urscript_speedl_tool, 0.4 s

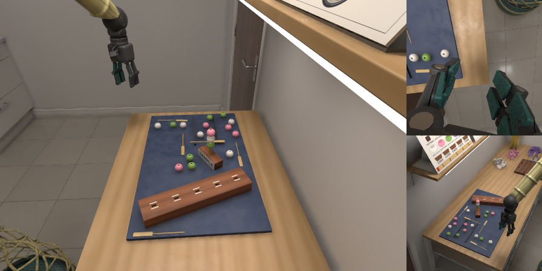R -314 404 932, 0 100 0, -93 0 37, 56. Base. Camera 647, 0 59 80, 100 0 0

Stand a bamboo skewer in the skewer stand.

speedl(in_tool([0.004, -0.150, 0.011, 0.00, 0.00, 0.72]), a=5)
rq_move(165)
set_base([0.000, 0.000, 0.000])
